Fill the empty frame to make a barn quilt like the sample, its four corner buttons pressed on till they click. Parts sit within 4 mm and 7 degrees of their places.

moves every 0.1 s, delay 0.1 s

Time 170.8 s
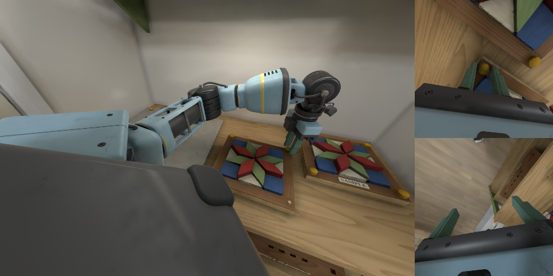C539 R574538223500600500463500593110e580503149 L573587343500600500498500400030e498549356 E568539

L500489500500500500470
L500492500
hold
hold
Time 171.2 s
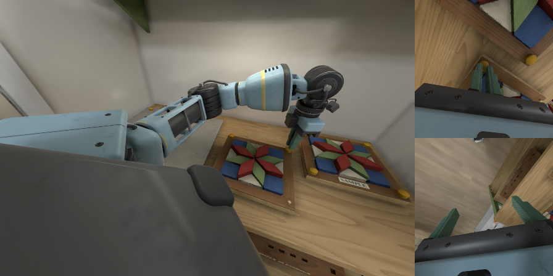C539 R574538223500600500463500593110e580503149 L573584343500600500498500400000e499547356 E568539

L500502500
L500505500
L500508500
L500509500
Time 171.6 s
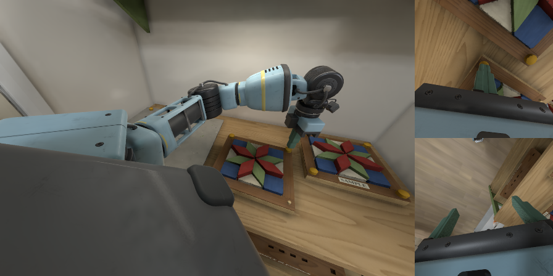C539 R574538223500600500463500593110e580503149 L573585343500600500498500400000e499548356 E568539

L500508500
L500509500
hold
hold
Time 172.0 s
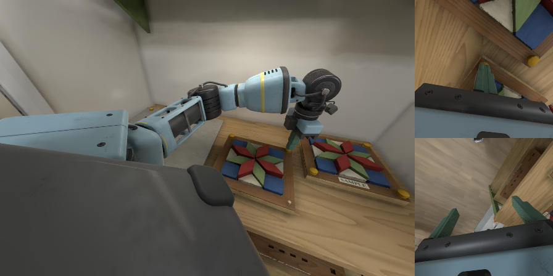C539 R574538223500600500463500593110e580503149 L573586343500600500498500400000e499548356 E568539

L500496500500500500535
L497486502500501500500
L481481510
L463486520500501500500
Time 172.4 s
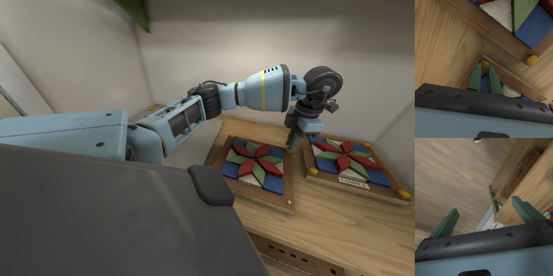C539 R574538223500600500463500593110e580503149 L573584343500600500497500400020e498547356 E568539

L454493526500501500500
L453498527
L453500527500501501500
L453500527500502501500
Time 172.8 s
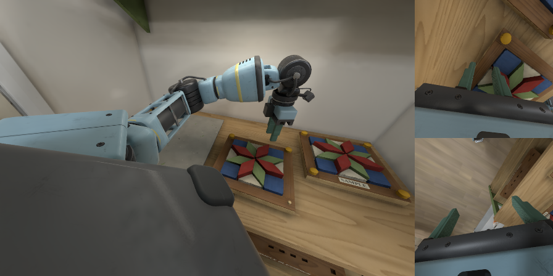C539 R574538223500600500463500593110e580503149 L553580354501600500496500400035e476546364 E568539

L453500526
L453500527500501500500
L453500527500501500500
L453501526
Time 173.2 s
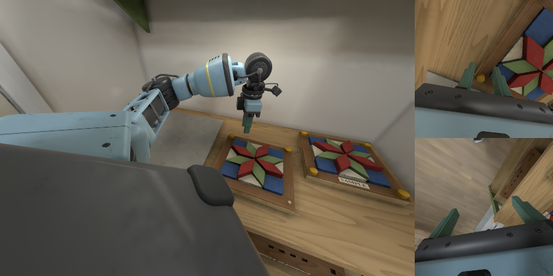C539 R574538223500600500463500593110e580503149 L532580366501600500493500400035e454545365 E568539

L453500526500501501500
L454500527
L454500527500501500500
L453500527500502500500
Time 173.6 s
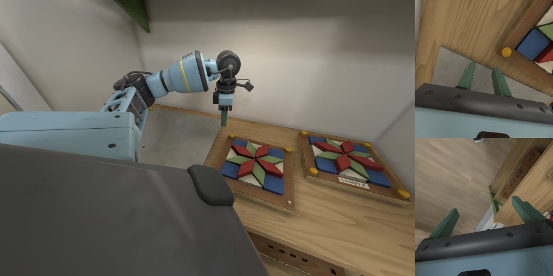C539 R574538223500600500463500593110e580503149 L514580376500600500492500400035e440543362 E568539

L453500527
L453500527500501500500e468496486
L453500527e472498486
L453500527500501500500e475497486
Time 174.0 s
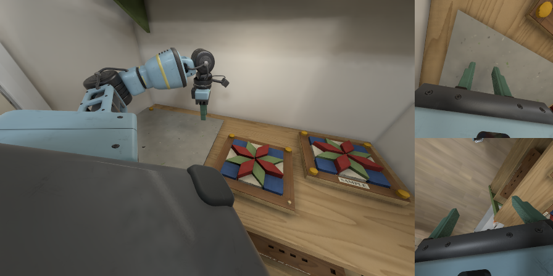C539 R574538223500600500463500593110e580503149 L492580389501600500490500401035e422539355 E568539

L453500526e479495487
L454500527501501501500e482496488
L454500527501501501500e485499490
L453500527501501500500
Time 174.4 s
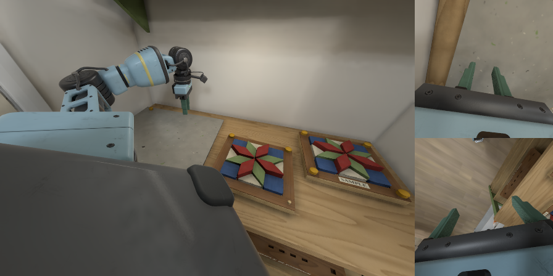C539 R574538223500600500463500593110e580503149 L471580401500600500488500401035e413538349 E568539

L453500527500501500500
L453500527500501501500
L453500527500502500500
L453500527
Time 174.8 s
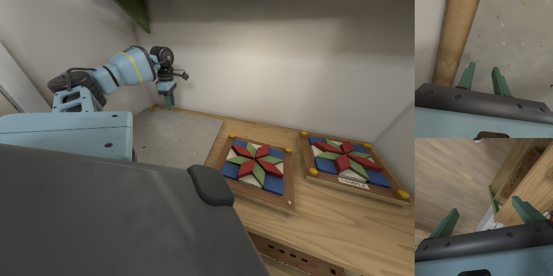C539 R574538223500600500463500593110e580503149 L451580412500600499487499401035e411537347 E568539

L453500527501501500500e504502503
L455501526501501501500e509503508
L461504523
L469507519501501501500
